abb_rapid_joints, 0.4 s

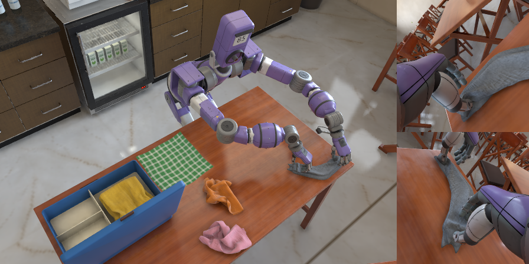R joints 119 7 -83 62 66 -64 28, 665 73 39, -8 -5 -100, 87 49 -9, 34, tips 15 22 124, 21 71 125, 4 71 125, -13 72 122. L joints 116 34 -75 55 66 -53 9, 760 249 39, 8 9 -99, -97 22 -5, 34, tips 15 -22 125, 21 -71 126, 4 -71 125, -13 -72 122. Torso joints 261. Base. Camera 1142 -976 1486, -50 41 -77, 61 80 3
T_ROB_R: MoveAbsJ [119.5,6.7,-82.6,61.8,66.3,-63.8,27.8], vmax, fine, tool0;
T_ROB_R: g_MoveTo 34.4;
T_ROB_R: Set_thumb [15.1,21.8,124.2];
T_ROB_R: Set_index [21.0,71.3,125.2];
T_ROB_R: Set_middle [4.0,71.2,124.9];
T_ROB_R: Set_ring [-12.5,71.7,121.8];
T_ROB_L: MoveAbsJ [115.8,33.7,-75.4,55.4,65.6,-53.0,9.5], vmax, fine, tool0;
T_ROB_L: g_MoveTo 34.1;
T_ROB_L: Set_thumb [14.7,-22.1,124.7];
T_ROB_L: Set_index [21.0,-71.0,125.6];
T_ROB_L: Set_middle [4.0,-71.2,125.4];
T_ROB_L: Set_ring [-12.6,-71.7,121.5];
Set_torso [260.9];
Set_base [0.0,0.0,0.0];

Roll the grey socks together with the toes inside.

T_ROB_R: MoveAbsJ [119.3,8.3,-82.1,64.2,66.2,-63.2,27.7], vmax, fine, tool0;
T_ROB_R: g_MoveTo 34.8;
T_ROB_R: Set_thumb [15.0,21.7,124.1];
T_ROB_R: Set_index [21.1,71.9,125.4];
T_ROB_R: Set_middle [4.0,71.3,124.8];
T_ROB_R: Set_ring [-12.4,71.2,121.9];
T_ROB_L: MoveAbsJ [116.1,33.9,-74.4,54.7,67.8,-53.5,6.8], vmax, fine, tool0;
T_ROB_L: Set_thumb [14.7,-21.4,124.3];
T_ROB_L: Set_index [21.0,-70.8,125.6];
T_ROB_L: Set_middle [3.9,-71.6,125.7];
T_ROB_L: Set_ring [-12.6,-71.8,121.5];
